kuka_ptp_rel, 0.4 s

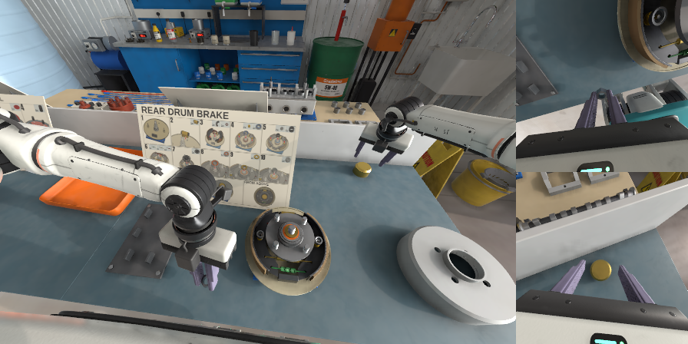R joints 90 33 -107 54 -100 61 -124, 693 -370 81, 35 -20 -91, -49 -87 0, 80. L joints 90 39 -104 134 96 -81 84, 223 135 82, -26 4 -96, -17 -99 0, 23. Torso joints 366. Base. Head 6 47. Camera 149 9 535, 68 7 -73, 11 -99 0

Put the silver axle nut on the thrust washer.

R: PTP_REL {A1 0.29, A2 -0.12, A3 -0.92, A4 -0.03, A5 0.62, A6 -0.45, A7 0.10}
L: PTP_REL {A1 4.51, A2 -2.05, A3 6.44, A4 -3.34, A5 8.92, A6 -0.30, A7 14.31}
L: GRIP(0.0)
SET_torso({t1 1.0})
